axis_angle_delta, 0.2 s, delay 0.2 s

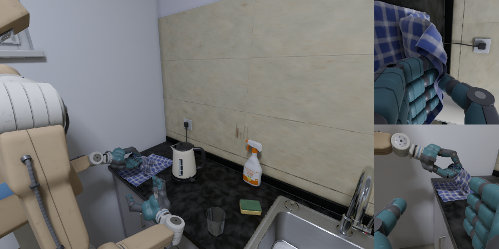R 381 -65 926, 31 95 -4, 95 -31 -1, 109, tips 0 -69 181, 43 66 184, 14 66 184, -14 66 184, -43 66 184. L 575 216 933, 92 -13 -37, 37 -5 93, 0, tips 0 14 181, 43 -7 184, 14 -7 184, -14 -7 184, -43 -7 184. Camera -59 -652 1515, 76 55 -34, 58 -81 -3

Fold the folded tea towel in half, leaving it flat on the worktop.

right position: 0.0 0.0 0.0; gripper: 11.0; thumb: 0.0 -0.1 0.0; index: 0.0 0.0 0.0; middle: 0.0 0.0 0.0; ring: 0.0 0.0 0.0; little: 0.0 0.0 -0.1
left position: -0.1 0.0 -0.2; rotation: -0.17 0.53 -0.83 0.1; thumb: 0.0 -3.0 -1.6; index: 0.0 1.4 -0.6; middle: 0.0 1.4 -0.6; ring: 0.0 1.4 -0.6; little: 0.0 1.3 -0.6
